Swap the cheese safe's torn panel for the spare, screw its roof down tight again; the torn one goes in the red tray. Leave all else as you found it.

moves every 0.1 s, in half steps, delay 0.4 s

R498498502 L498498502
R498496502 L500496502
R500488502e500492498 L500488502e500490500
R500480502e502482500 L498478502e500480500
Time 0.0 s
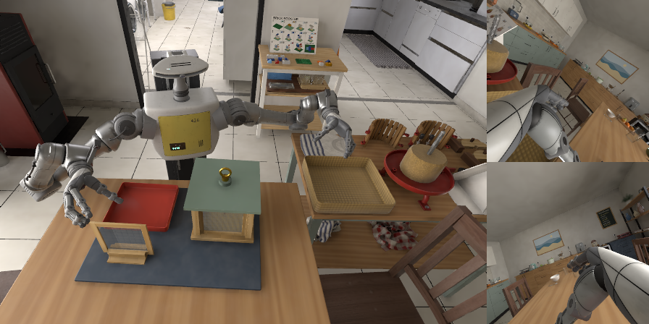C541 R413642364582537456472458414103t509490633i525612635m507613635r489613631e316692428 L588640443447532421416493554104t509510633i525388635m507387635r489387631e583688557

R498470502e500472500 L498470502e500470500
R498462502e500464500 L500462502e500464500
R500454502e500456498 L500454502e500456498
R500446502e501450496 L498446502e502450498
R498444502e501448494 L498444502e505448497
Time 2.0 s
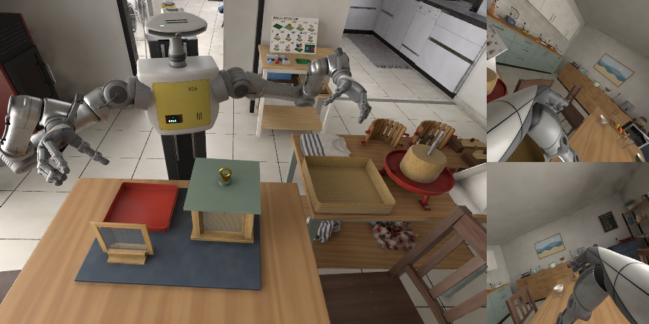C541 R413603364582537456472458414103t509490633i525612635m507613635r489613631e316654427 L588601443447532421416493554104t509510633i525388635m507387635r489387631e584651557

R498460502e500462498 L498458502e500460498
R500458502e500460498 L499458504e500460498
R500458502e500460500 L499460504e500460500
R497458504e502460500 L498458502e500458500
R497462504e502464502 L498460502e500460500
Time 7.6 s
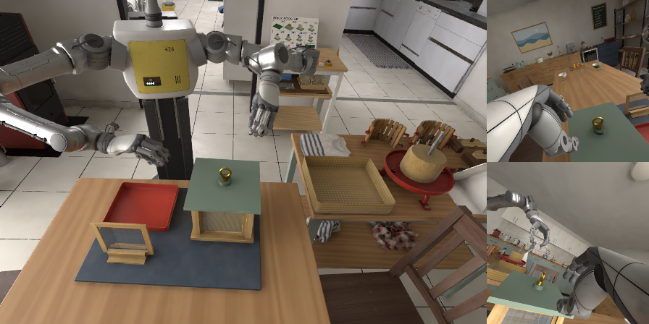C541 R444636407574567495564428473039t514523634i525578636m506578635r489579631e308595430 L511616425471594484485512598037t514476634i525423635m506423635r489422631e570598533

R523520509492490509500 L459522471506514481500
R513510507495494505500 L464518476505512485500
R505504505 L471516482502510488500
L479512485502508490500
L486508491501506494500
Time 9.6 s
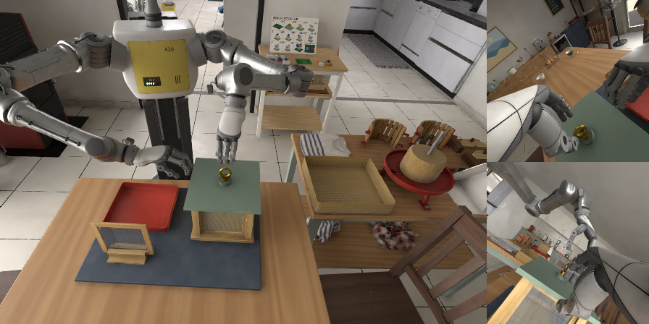C541 R457650410564577499577436498039t514523634i525579636m506579635r489579631e331586419 L492629409500600500514500599037t514476634i525423635m506423635r489422631e557604495

R516516493 L498532498
R524524491 L501552494500496500500
R527528489 L502562492500494500500
R522528492 L501564494500494500500
R513526495 L499556496t500499500i500501500m500502500r500502500
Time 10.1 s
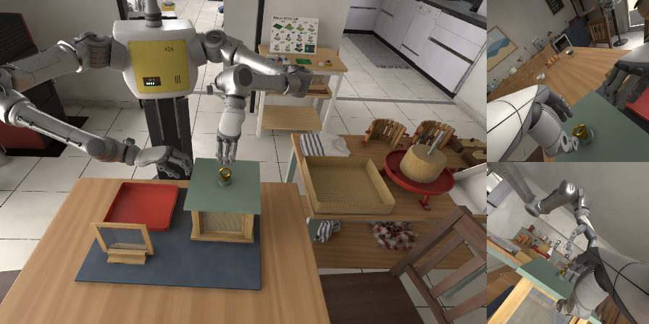C541 R458651410564577499577436498039t514523634i525579636m506578635r489579631e331587419 L492631409500600500513500599037t514476634i525423635m506423635r489422631e557604495

R504520499 L498538498498498500500t501496500i500505500m500505500r500505500
R502512502 L500522500m500505500r500505500
R499506504 L500508500500498500500t501496500i500505500m500505500r500505500
Lt501496500i500505500m500505500r500505500
R500504502 Li500505500m500505500r500505500
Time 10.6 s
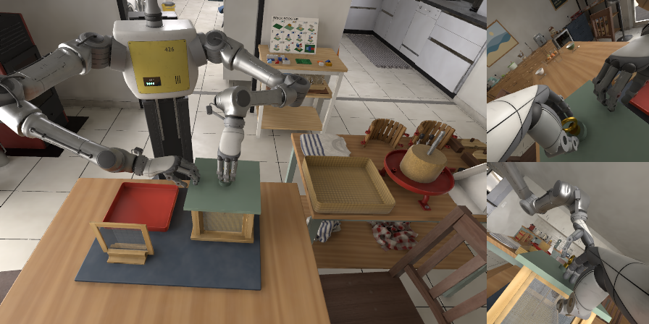C541 R463658407564577499577436498039t514523634i525579636m506578635r489579631e338593416 L493647407500600501509500600036t514476634i525424635m506424635r489423631e555614496

L500500502t501496500i500505500m500505500r500505500
Rm500498501 Lt501496500i500505500m500505500r500505500
Ri500499499m500497501 Li500500499m500500499r500505500
Lt501496500i500499499r500505500
Rm500496500 L500498502500494500500t500493498i499506498m500504498r500505500
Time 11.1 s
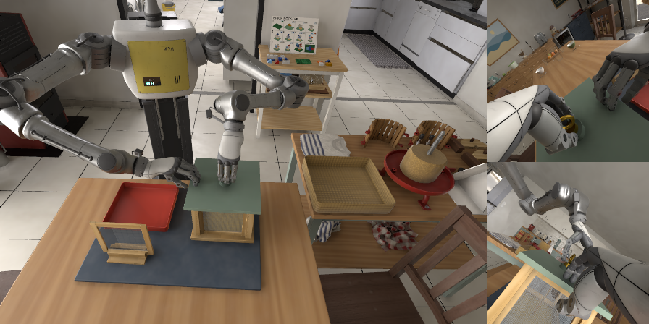C541 R463659407565576499576435498040t514523634i525579636m506580635r489579631e338595416 L493649407500600500508500600022t515470634i525432636m506432636r489431631e555616496

L500498502500466500500t501485495i499513497m500508498
L498498502500438500500t502478492i498516495m500510497
Rm500495499 L498500502500424498500t502479492
L500500502500420498500t501484495i498511497m500507498e453516443
L500500502500418498500t500496499i500503499m500503499e455490440
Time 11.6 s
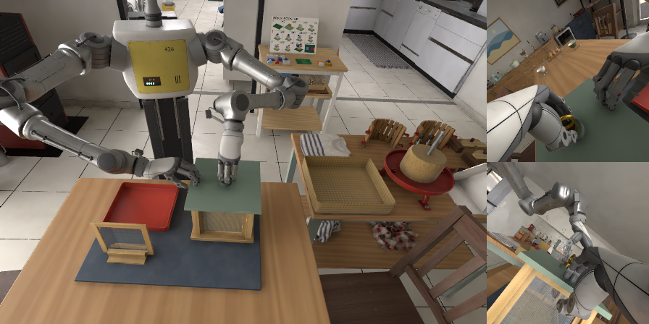C541 R463659407565576498576435498040t514523634i525579635m506581636r489579631e338595416 L493649407500600500503500600017t516466634i525433635m506433635r489439631e555616496

R500504502500500502500m500494499 L500500502500424498500t500502500i500499500m500500499r500499500e465458442
Ri500500501 L502500502500452498500i500499500m500500499e479462463
L501500504500482498500t500502500i500499500m500500499r500498500
Rm500493499 Li500498500m499500500r500498500
Lt499503500i500497500m499497500r500496500
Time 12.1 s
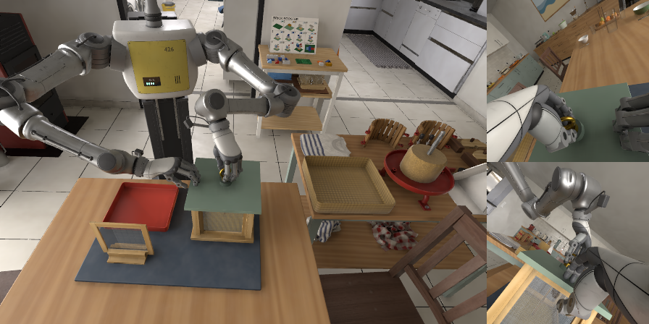C541 R463659407565576499576435498040t514523634i525579635m507581636r489579631e338595416 L492649407499600500438500578015t516465633i526434635m507432636r489440631e545619484

Lt499507501i499492500m500492500r500492500
Rm500492498 Lt498510501i499488500m500490500r500491500
Lt499507501i499492500m500494500r500490500
Li500497500r500490500
Ri501499499 Lt500501500i500501500
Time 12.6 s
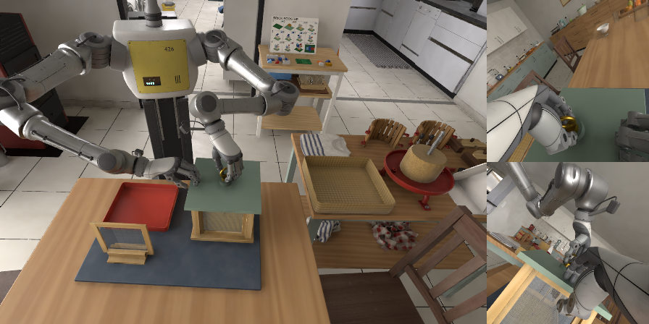C541 R463659407565576498576435498040t514523634i525579636m507580636r489579631e338595416 L493649407500600500427500568023t515469633i526430636m506429635r489436631e543615479

Lr500496500
R493496503 L500496498505500507500e504484499
R483482503m499492499 L502494492513500515500e507464495
R473464505500502502500 L502492490518500520500e506454493
R462450504502506502500i499501501m500502501 L502488490522500523500e504452493
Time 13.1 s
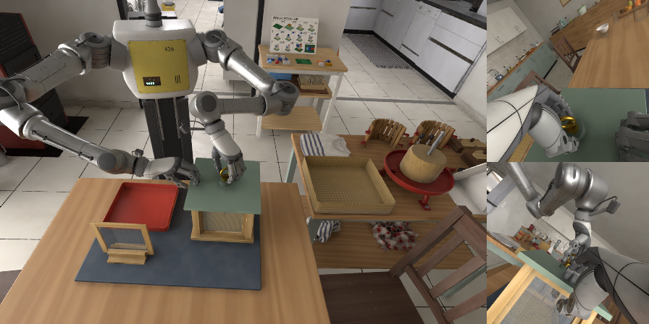C541 R463659407565576498576435498039t514523634i525578635m507579635r489579631e338595416 L493649407500600500427500569039t514477634i525421636m506422635r489422631e543615479

R460452506503518505500m500506501 L502486488520500522500e500464492
R463464509505528507500t500501500i499500500m500501501r500499500 L500490482518500522500e489486485
R465472511507534507500t501505500i500496500m500496500r500496500 L500496469513508515500e483496482
R465474509509536508500t501506500i500494500r500495500 L502500460505520505500e482492480
R463476509508538510500t501505500m500497500r500495500 L514500464500526500500e488496487
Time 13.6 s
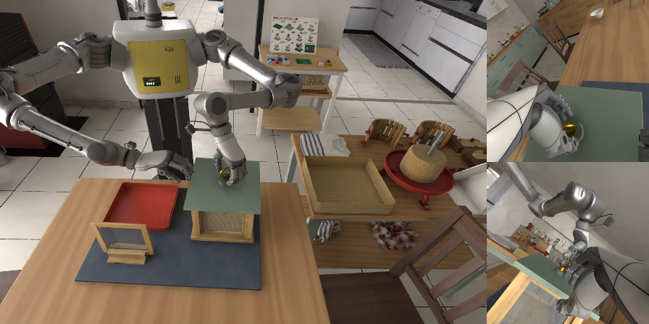C541 R458653407564577497577436496036t514523634i525578635m506573634r489579631e332589418 L493648405487598513428481567039t514477634i525422636m506422635r489421631e544606479

R465474509506538509500t500502499i500498499r500495500 L526498473498528500500e498496498
R468474508506538509500t500507499i500496499m500497500r500497500 L534498493498528500500t501496499
R470474508506538509500t500501500i500498500m500499500 L534498511498528500500
R470474508506538509500t500504500i500498500m500499500 L525500528500528500500t501496499
R472472508506538509500t500498500i500500501m500502500 L510500541500528500500
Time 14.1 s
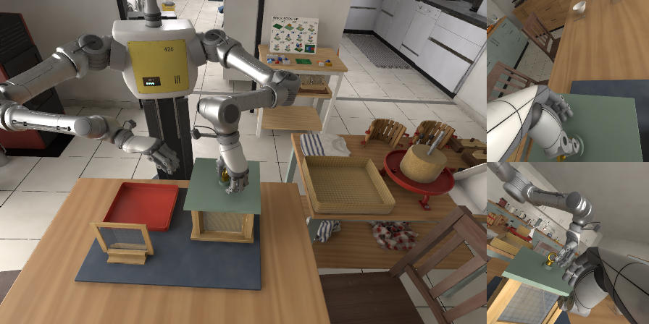C541 R446644409553583483575445465027t515529634i525573636m506571635r489574631e315606427 L494647396480594526441467574043t513480635i525422636m506422635r489421631e542602475

R470472508506538509500m500501500 L489498543500528500500
R470472508506538511500 L470500537500530500500t499504501
R470474508506538511500 L455500521500530500500t499505501
R470474506506538509500i500500499 L448498504500528502500t499506501
R471476504506536509500 L452498484500528502500
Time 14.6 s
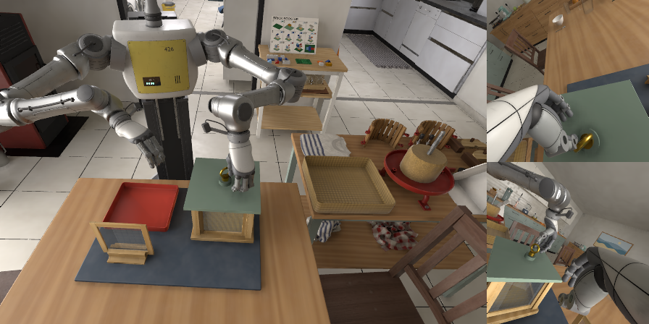C541 R438638409540588473564453439021t516533634i525571635m506570635r489571631e314612429 L500647400486595530460467586035t515472633i525422636m506422635r489421631e547602481

R471476504508536512500t500500501 L463498470500528500500t500502500
R476480505506530509500 L481498463500528500500t500499500
R483482505505522507500 L499498463498528500500t501497500
R489488504503516507500e523468486 L518498473498528500500t501495500
R493490503501512504500e520462492 L529498488500528500500t501494500
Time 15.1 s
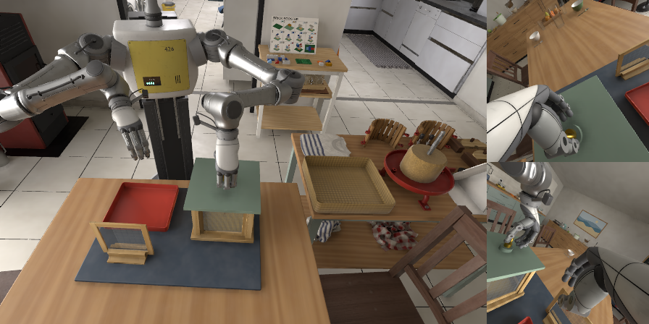C541 R428632410522592468542462418024t515531634i525571635m506571635r489571631e323608423 L490647403494595532485467593042t514480634i525422636m506422635r489421631e546602479

R497492504501508504500e510476492 L533498507500528500500t501494500
L532498525498528502500t501496500
L519500539498528502500
L500498549500528500500t500502500
L480500549502528500500t499505500
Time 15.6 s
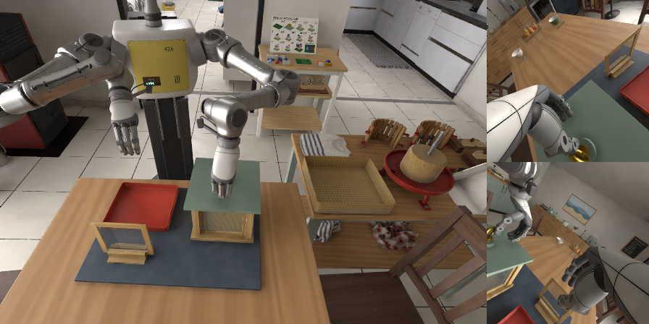C541 R423628411510594469527467409024t515530635i525571635m506571635r489571631e330600419 L490647395504594533510467594041t514478634i525422636m506422635r489421631e542601475

L463500539502528500500t499507500
L453498521500528500500t499506500e487500485
L449498500500528500500e475498472
L459498481500528500500e468496465
L472498470500528500500
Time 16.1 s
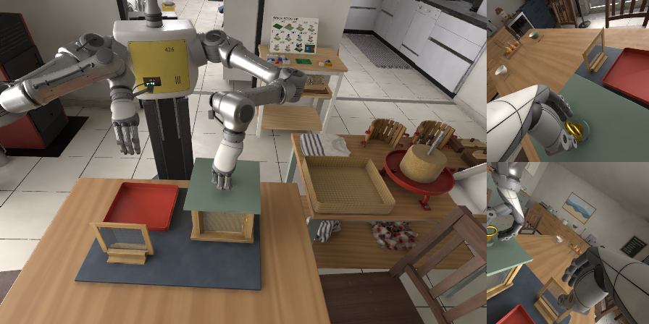C541 R423628411509595469526468409024t515530635i525571635m506571635r489571631e331599419 L492647404512595530537468587037t514474634i525422636m506422635r489421631e548602482

L492498468500528500500t501496500
L512498472500528500500t501494500
L528498485500528500500
L536498501500528500500t501496500
L539498520500528500500
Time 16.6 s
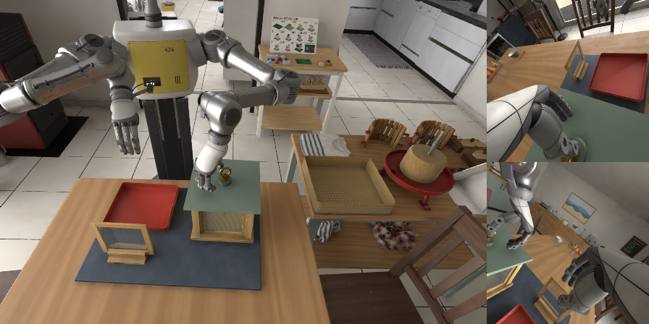C541 R423628411509595469526468409024t515530635i525571635m506571635r489571631e331599419 L483647402519595526557467576045t513482634i525422636m506422635r489421631e542601476

L531498539500528500500t500502500
L514500550500528500500t499505500
L495500554500528502500t499507500
L476500548500528502500t499506500
L461498533500528500500
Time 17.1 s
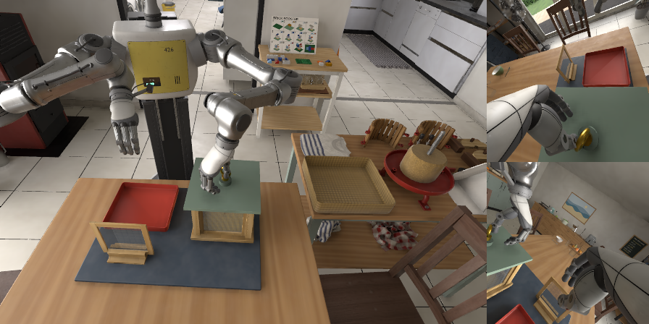C541 R422628411509595469526468409024t515530635i525571635m506571635r489571631e331599419 L490647400526594520576467556033t515471634i525422636m506422635r489421631e542600475

L455498511500526498500
L457498493500528500500
L472498480502528500500t501496500
L486498470502528500500t501494500
L497498477500520500500t501493500
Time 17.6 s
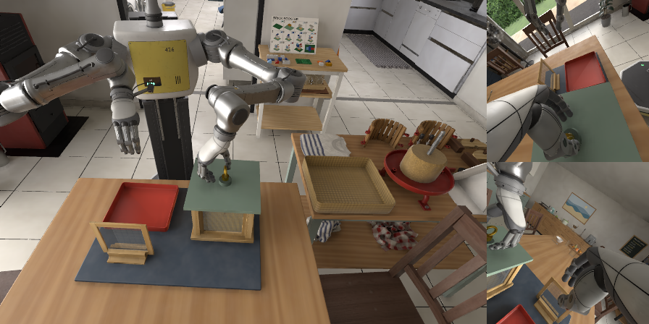C541 R423628411509595469526468409024t515530635i525571635m506571635r489571631e331599419 L486647410530595511588468534044t513482634i525422636m506422635r489421631e546601480

L500498490
hold
L502498502t500501500
hold
hold
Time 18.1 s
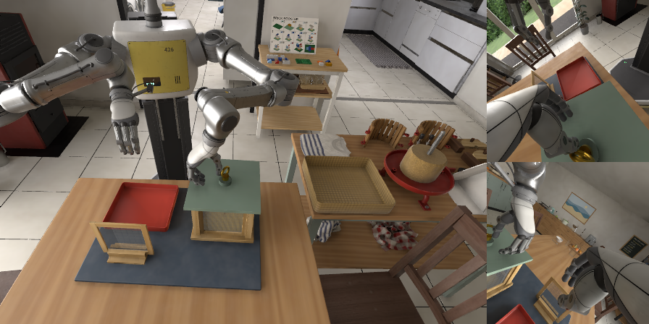C541 R423628411509595469526468409024t515530635i525571635m506571635r489571631e331599419 L480647404532595505594468514038t514476634i525422636m506422635r489421631e539601472

Lt500501500
L502498500
Lt500502500
L502498502
hold
R500498502 Lt499503501
L506498501500504500500
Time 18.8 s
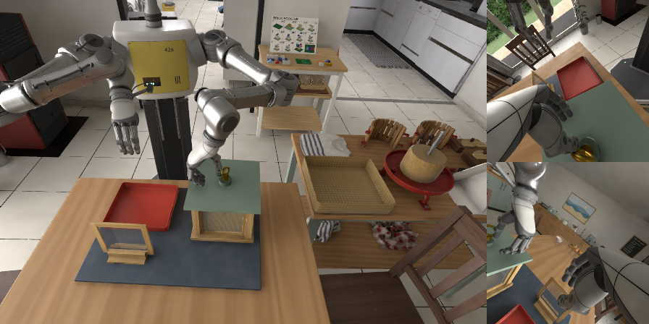C541 R423628411509595469526468409024t515530635i525571635m506571635r489571631e331599419 L481647404532595505594468514038t514475634i525422636m506422635r489421631e538601472

L518498493500514500500t499504501
L532500492500524500500
L542500505500528500500t499505501
L543498521500528500500t499505500
L535498540500528500500t499506500
L518498551500528500500e524498523
L497498553500528500500e515498515
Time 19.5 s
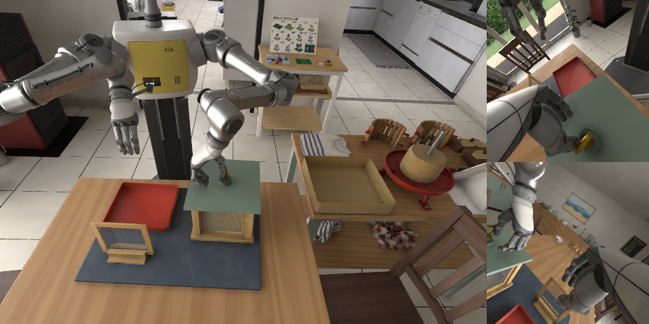C541 R422628411509595469526468409024t515530635i525571635m506571635r489571631e331599419 L484647402532595502594468505038t514475634i525422636m506422635r489421631e538601472

L487498542501526504500t500499500e510498510
L498496520505514515500t501495500e508508510
L515494495509504526500t501497500i500503500m500503500r500503500
L524500472510500533500i500506500m500505500r500505500
L522508464510500531500i500506500m500505500r500505500
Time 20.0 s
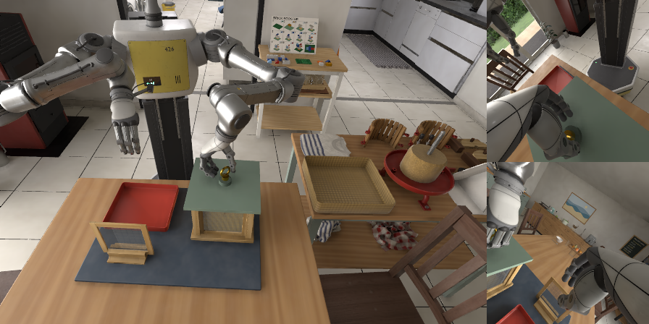C541 R423628411509595469526468409024t515530635i525571635m506571635r489571631e331599419 L490647412531595492592468478046t513484635i525422636m506422635r489421631e545600478

L512512472507500526500i500506500m500505500r500505500
L503512484504498519500i500506500m500505500r500505500
L501506496502498509500i500506500m500505500r500505500
Li500506500m500505500r500505500
L498498502500500500500i500506500m500505500r500505500
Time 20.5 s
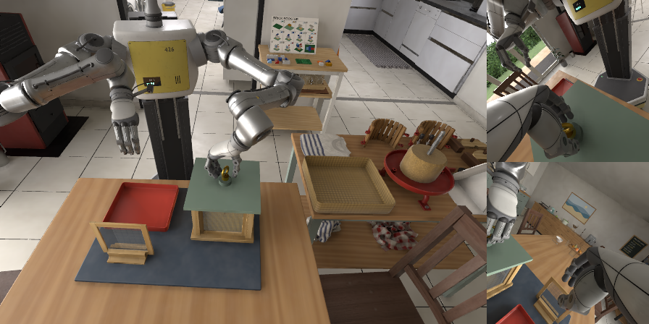C541 R423628411509595469526468409024t515530635i525571635m506571635r489571631e331599419 L493648408507600499596493472038t513481635i525428636m506427635r489426631e545604479

Li500502500m500506500r500505500
L500498502t501492499i500503499m500501499r500507500
L502498502t501485497i499506497m500502498r500505500
Lt502479495i498510496m500504497
Lt501482495i498511495m500505497
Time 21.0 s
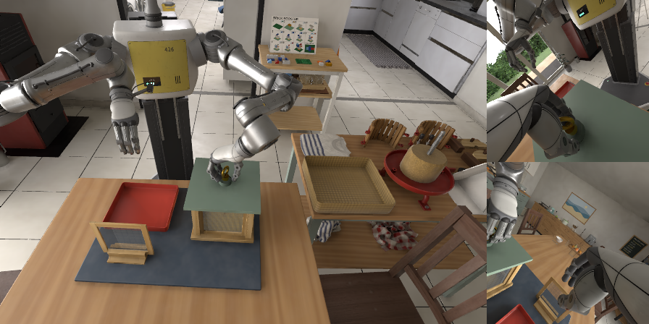C541 R423628411509595469526468409024t515530635i525571635m506571635r489571631e331599419 L493649407500600500596500473030t513481635i525435636m506433636r489433631e543607478

Lt501485496i498513495m500507497r500501500
Lt500486497m500507498r500502500
L500496502500488500500t500486496i498513496
L502498500498448500500t500486496
L502498500498412500500t500485496
L504498503500398500500t500486496e556498573
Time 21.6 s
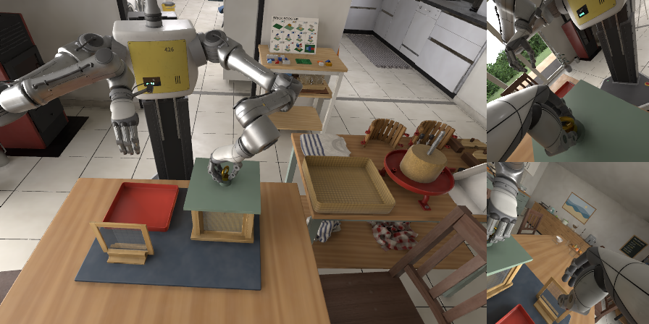C541 R423628411509595469526468409024t515530635i525571635m506571635r489571631e331599419 L493649407500600501596500473015t516468632i525437635m506435635r489440631e543607478

L504498503500394500500t500486496
L502500502498394500500t500486496i498513495m499508497
L502500502498394500500t500486496
L501498504498394502500t500486496
L501500504498394502500t500486496m500507497e493540503
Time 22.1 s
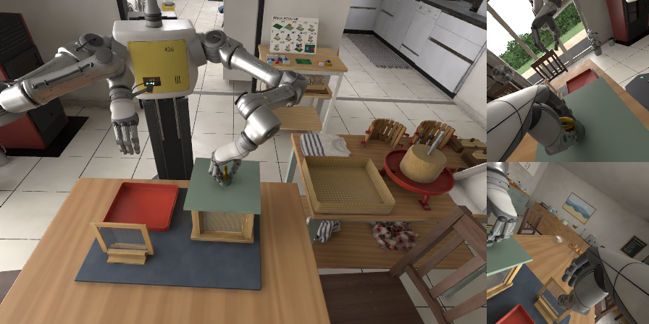C541 R423628411509595469526468409024t515530635i525571635m506571635r489571631e331599419 L492649407501600501597499526015t516467633i525437636m507435635r489442631e552607489

L501500504498394500500t500486496
L499500504498394498500t500486496
L499500504498394498500t500487496
L499498504500402498500t500487496
L499496506500426498500t500487496i497514495
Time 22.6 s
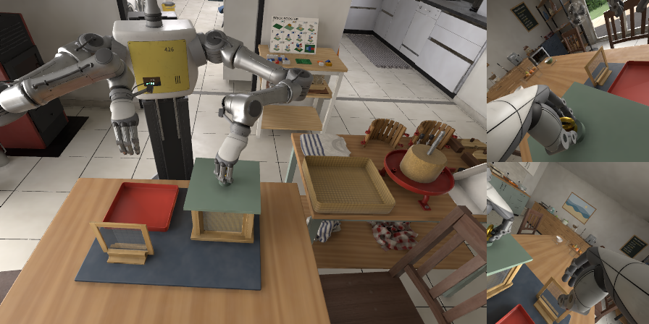C541 R423628411509595469526468409024t515530635i525571635m506571635r489571631e331599419 L493649406500600501541499591014t516467633i526438636m506436635r489442631e558610498

L499494506500450498500t500486496e464502458
L499492506500460498500t500486496e475482464
L499490504500462498500t500486496e479470465
L499488504502464498500t500486496e482462468
L499488504502468498500t500486496e480468469
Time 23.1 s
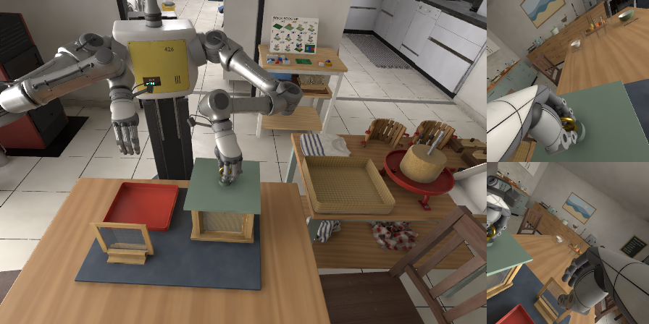C541 R423628411509595469526468409024t515530635i525571635m506571635r489571631e331599419 L493649406499600500448500586014t516467633i526438636m506436635r489442631e547619486

L499490504500480498500t500486496e486484481
Lt500485495i497512495m500505498e495492493
L500498502t500489496i497510496m500504498
Lt499491498i498509497m500503499
L500496502500506500500t500491498i498508497
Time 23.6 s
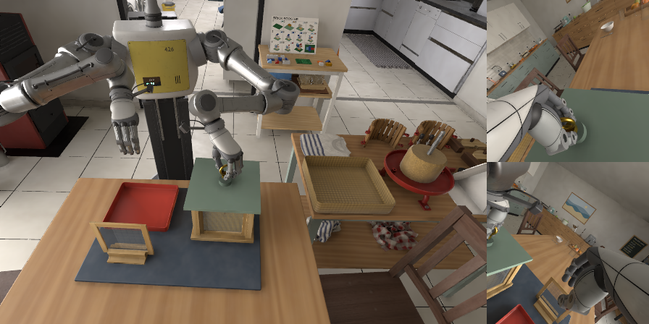C541 R423628411509595469526468409024t515530635i525571635m506571635r489571631e331599419 L493647407500600500422500563014t516468633i526439636m506436635r489442631e542612478

L500488502500520500500t500490498e516472510
L500482502500536500500t500489497e530454521
L501484504500556500500t500488497i498509497e541462537
L501494504500570502500t500485496i498510496m501504498
L502498502500576502500t500483495i498512495e544502556
